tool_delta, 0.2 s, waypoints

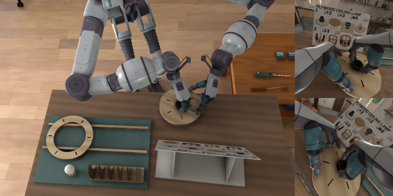R 122 1310 741, 0 100 -1, 36 0 -93, 43, tips 21 24 153, 33 86 154, 9 89 155. L 189 1315 757, -63 77 -13, -20 0 98, 85, tips 22 13 152, 22 -130 153, 8 -54 93. Base. Camera 1394, -4 86 51, 100 4 0

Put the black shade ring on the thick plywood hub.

R500499497500500500501t500499500i500501500m500501500 L500500500500500500501t500500500i500500500m500500500 B500500500
